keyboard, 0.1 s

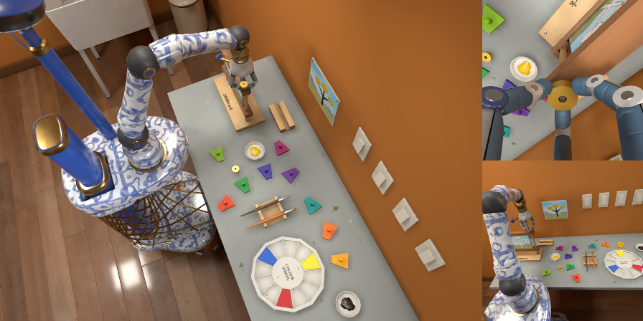R -87 1197 894, -1 100 -1, 81 1 59, 25, tips 0 -20 146, 18 8 145, -18 11 146. Base. Camera 2285, -7 90 43, 100 8 0

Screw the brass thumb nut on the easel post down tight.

> e12 x15
